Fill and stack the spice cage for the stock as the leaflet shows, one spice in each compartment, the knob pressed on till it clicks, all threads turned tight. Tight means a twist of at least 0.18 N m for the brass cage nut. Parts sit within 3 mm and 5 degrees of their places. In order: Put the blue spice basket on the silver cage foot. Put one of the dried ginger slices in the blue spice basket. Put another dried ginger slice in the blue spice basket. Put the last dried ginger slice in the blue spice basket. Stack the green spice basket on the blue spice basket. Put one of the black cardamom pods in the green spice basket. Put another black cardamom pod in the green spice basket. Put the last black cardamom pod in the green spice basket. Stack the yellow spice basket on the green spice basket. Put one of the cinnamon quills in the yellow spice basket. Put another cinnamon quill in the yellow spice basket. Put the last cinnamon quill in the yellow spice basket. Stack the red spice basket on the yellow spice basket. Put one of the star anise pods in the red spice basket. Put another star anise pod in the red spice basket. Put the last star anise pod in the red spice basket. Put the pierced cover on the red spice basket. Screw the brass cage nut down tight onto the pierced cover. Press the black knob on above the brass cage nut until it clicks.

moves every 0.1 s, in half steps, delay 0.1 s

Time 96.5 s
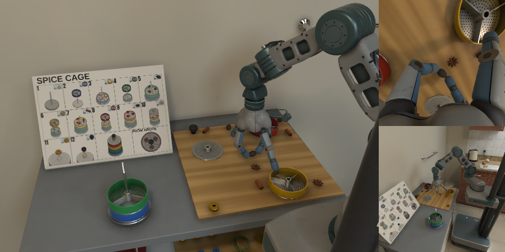C534 R547671466504600491410500456026t500478657i614500646m500523657r386500646e584561430

R446448427498504499500
R440452427498504499500
R436456426498506499500
R432460427498506499500
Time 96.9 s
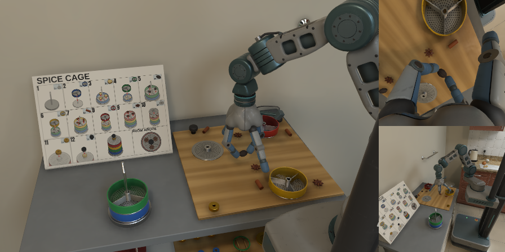C534 R537661452504600491409500459026t500478657i614500646m500523657r386500646e583556423

R428462432498504499500
R425464435499504502500
R422466436499506502500
R417468439497506501500
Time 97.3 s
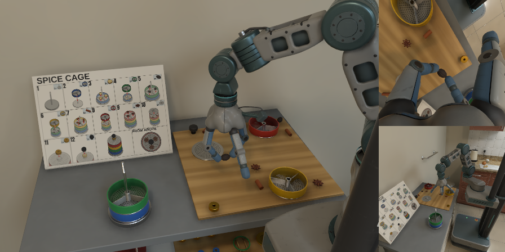C534 R521653437503600491407500463026t500478657i614500646m500523657r386500646e577554418

R414470442498506499500
R412474447500506500500
R410478449499504502500
R406482454499504502500e432524494
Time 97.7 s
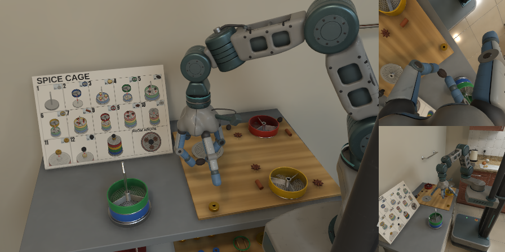C534 R501646423503599490405499468026t500478657i614500646m500523657r386500646e562555415

R403486457500506500500
R401492461500506500500
R400498465499506502500
R400510471499506502500
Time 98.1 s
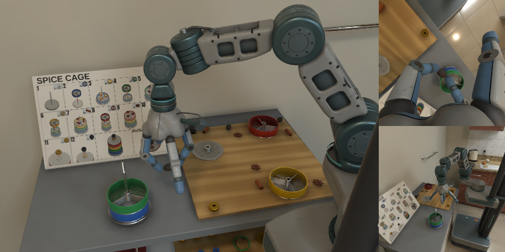C534 R482643415503599490404500472026t500478657i614500646m500523657r386500646e549560414

R404522478499506502500
R420540486499506502500
R442556491
R470566496501504503500
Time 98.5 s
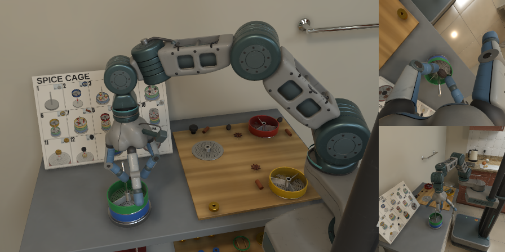C534 R462648410502599489403500476026t500478657i614500646m500523657r386500646e531568412

R487572500
R499562502
R501544503
R502522501
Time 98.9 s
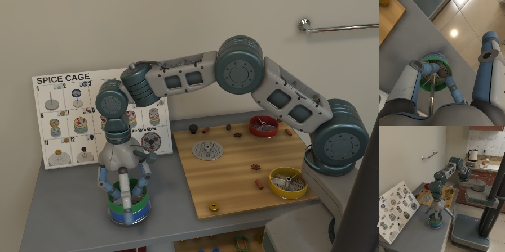C534 R458663409502599490403499478026t500478657i614500646m500523657r386500646e524575412

R502508501499500502500
hold
hold
Rm500497499
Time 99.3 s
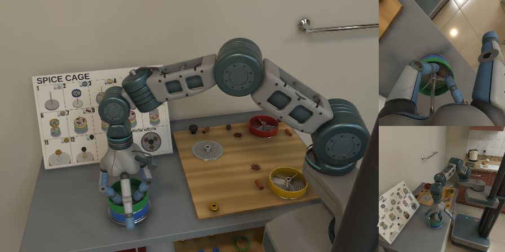C534 R458665409501599489403498478026t500478657i614500646m500523657r386500646e525575412

Rt500501500m500499500
Rt500499500m500501500
Rt500497500m500503500
Rt500496500m500504500
Ri501500500m500503500r499500500
Rt500498500i505500496m500501500r495500496
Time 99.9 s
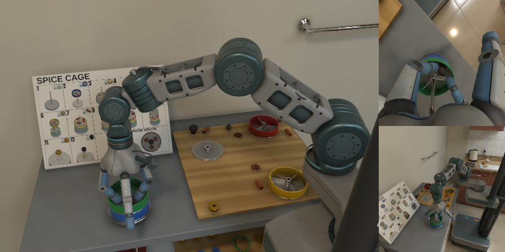C534 R458665409501599489403498478033t500474658i614500646m500527658r386500646e525575412

Ri507500494r493500494
Ri507500494r493500494
hold
Ri503500497r497500497
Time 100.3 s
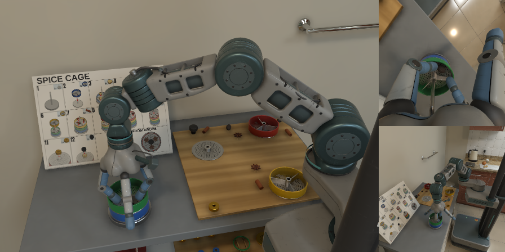C534 R458665409501599489403498478035t500473658i621500641m500527658r379500641e525575412

hold
hold
R500474500i501500499r499500499
R500442500
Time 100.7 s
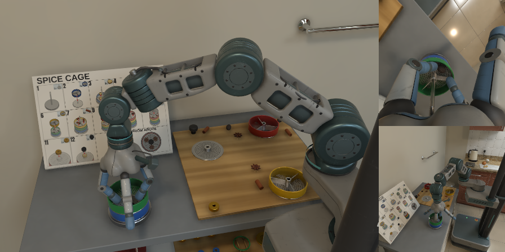C534 R458664409501599489403498478035t500473658i623500639m500527658r377500639e525575412

R500416500504500499500
R502404501506500500500t500498500m500502500e518470491
R508408501508502501500e523472489
R518420508511506499500t500498500e530474487
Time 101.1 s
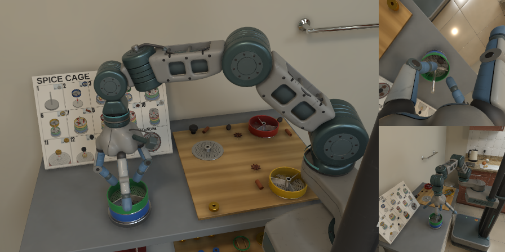C534 R458646409500600492403498478037t500472658i624500638m500528658r376500638e528569411

R539436522511508499500
R558452534509510499500
R576470551505512497500
R583484561503512499500
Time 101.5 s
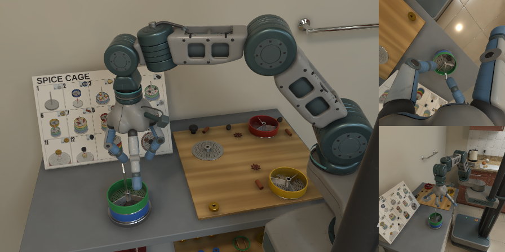C534 R468634415499600499401499484039t500471658i624500638m500529658r376500638e538563409

R583496568501510498500
R582502570500510500500
R577510572500512500500
R577514574501512498500
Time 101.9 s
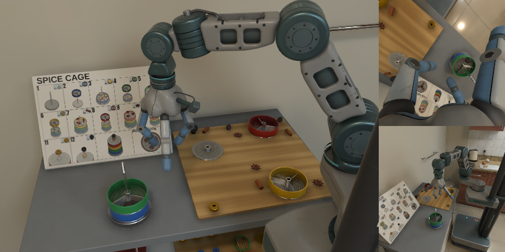C534 R485633430499600500400499493039t500471658i624500638m500529658r376500638e554557414

R573518577501510498500
R570520580500510500500
R568524582500510500500
R563526582501510498500
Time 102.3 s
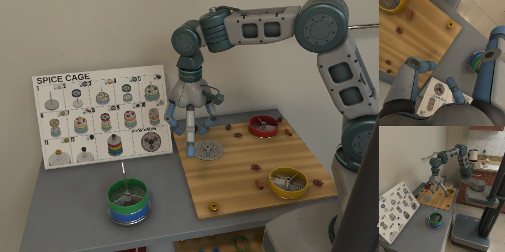C534 R501637447499600500400499500039t500471658i624500638m500529658r376500638e565555419

R558528585501510498500
R558530585500510500500e525518534
R558532587500512500500
R553532587502512501500
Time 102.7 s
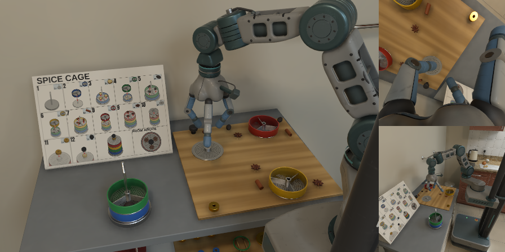C534 R516644467500600499400500509039t500471658i624500638m500529658r376500638e572558428

R546534589502510501500
R546536591500510500500
R543538592500510500500
R537542590502510501500
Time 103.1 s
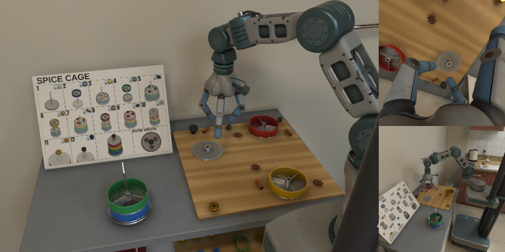C534 R524651484500600499401500516039t500471658i624500638m500529658r376500638e573562435

R533544589502510501500
R531548590502512501500
R526552587503512499500
R519554576503510499500
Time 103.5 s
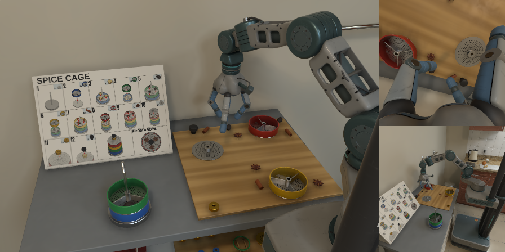C534 R532661504500600499403500524039t500471658i624500638m500529658r376500638e572571447

R510552552502508501500
R504544531502508501500
R502524513
R498508506
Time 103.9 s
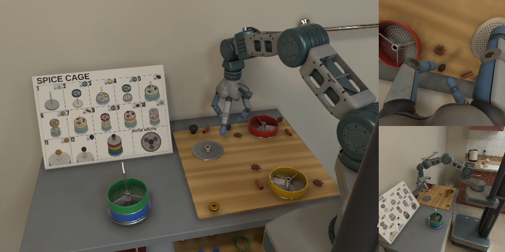C534 R534671514500600500405501530039t500471658i624500638m500529658r379500641e569582456

Rr498500498
Rr498500498
R497500501500500500500
R497496501500514500500r495500495
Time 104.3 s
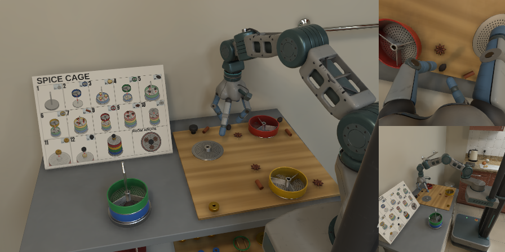C534 R534671514500600501405500530039t500471658i624500638m500529658r380500642e569581456

R498492499500532500500r493500494e501498498
R498490499503550499500e500498494
R498490499503560497500r499500499
R496494499503566497500r502500502
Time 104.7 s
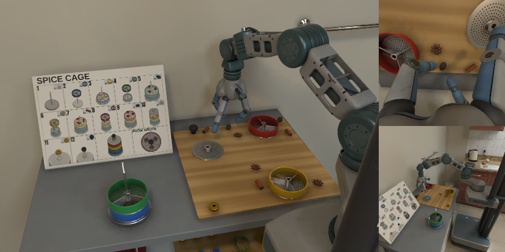C534 R534670514502600502420500561039t500471658i624500638m500529658r374500636e568581455

R496498501503566497500
R499498502503566497500
R499500502503566497500
R497502501502566494500
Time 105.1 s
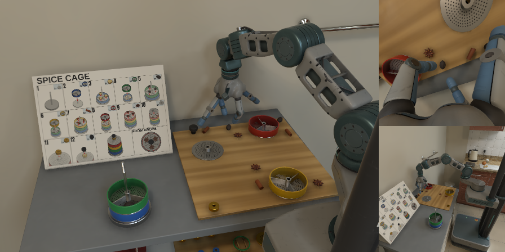C534 R534669515505600502459500591039t500471658i624500638m500529658r376500638e565580455

R497504501502566494500
R497504501501564496500
R499506502501558496500
R500508500499548496500
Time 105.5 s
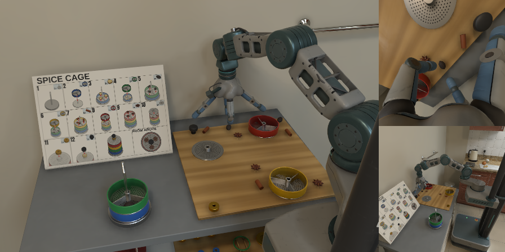C534 R533670515509600500506500600039t500471658i624500638m500529658r376500638e562582456

R498510499499536497500e496518507
R500504500500518500500
R502502501500506500500
hold
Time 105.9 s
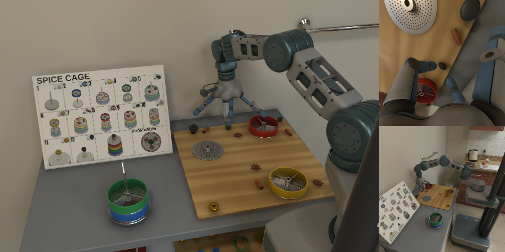C534 R533672515510599498523500597039t500471658i624500638m500529658r376500638e561585457

hold
R503520499500500500500
R501538498500502500500
R501544498
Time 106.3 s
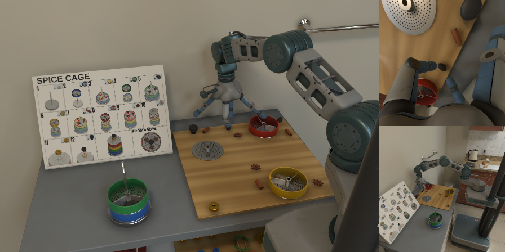C534 R533674515510599497523500597039t500471658i624500638m500529658r376500638e561585457

R500536500
R501520498
hold
R498504499
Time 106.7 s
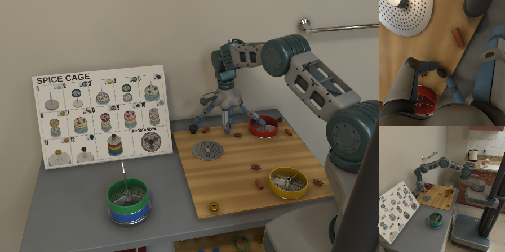C534 R533680515510599497524500597039t500471657i624500638m500529657r376500638e560589459

hold
Rm500501500
R498502499
R498500499t500505500m500495500
Rm500495500
Rt500505500
R500500500t500505500m500495500
Rt500505500m500495500
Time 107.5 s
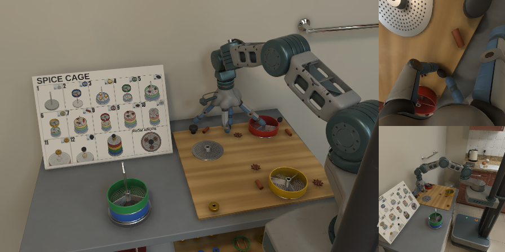C534 R533680515510599497524500597031t500476657i624500638m500525657r376500638e560589459

Rt500505500m500495500
R500500500t500502498i499500501m500496498r501500501
Rt500502498i497500502r503500503
Ri496500503r504500503
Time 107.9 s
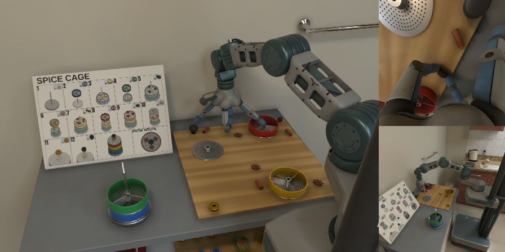C534 R533680515510599497524500597026t500478658i624500638m500524658r376500638e560588458

Ri495500504r504500503
Ri495500504r504500503
Rr506500504
Ri496500503
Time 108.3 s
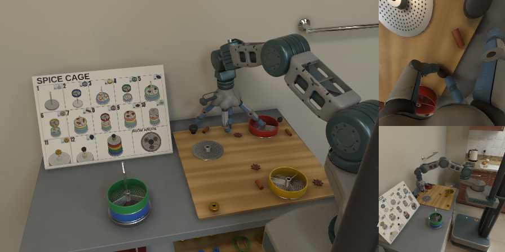C534 R533680515510599497524500597026t500478657i618500643m500523657r382500643e560589459

R500496500
R500480500
R499458497500496500500
R493432489500492500500
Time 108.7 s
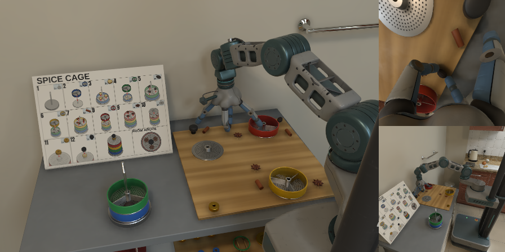C534 R533678515510599497524500597026t500478657i615500645m500523657r386500646e560588458

R485414480500490500500
R475410466500486500500
R465416454501482498500
R456426443501482498500
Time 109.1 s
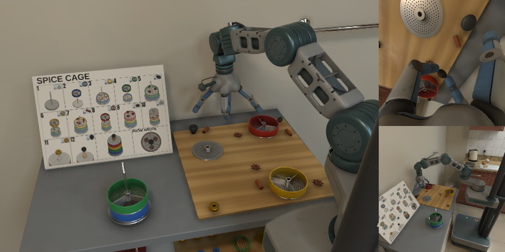C534 R530662511510600499516500599026t500478657i615500645m500523657r386500646e561578453

R448436434498480499500
R446448427498480499500e485472457
R443456424499480497500
R442464422500478500500
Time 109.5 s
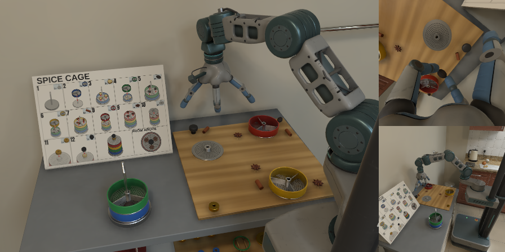C534 R518647495510599501500499600026t500478657i615500645m500523657r386500646e557568440

R438472420500478500500
R439478418500480500500
R437482418498480499500
R437486418498480499500
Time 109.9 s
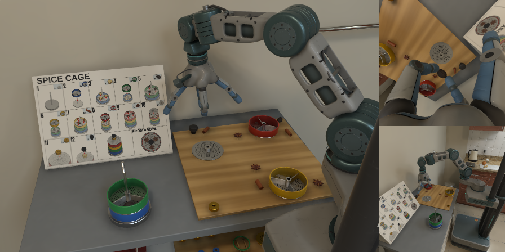C534 R507641480510599503486499599026t500478657i615500645m500523657r386500646e554564433

R437490418500480500500
R437496418500478500500
R437500418500478500500
R437502418500478500500
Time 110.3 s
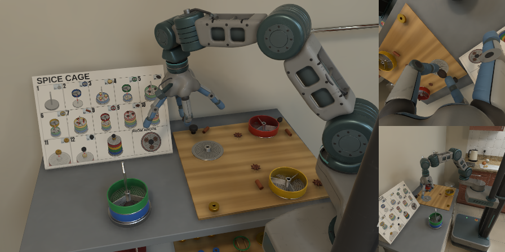C534 R491639460510599505468499595026t500478657i615500645m500523657r386500646e546562423

R437506418500478500500
R437512418500480500500
R437518418499480502500
R438526420499478502500e460522470
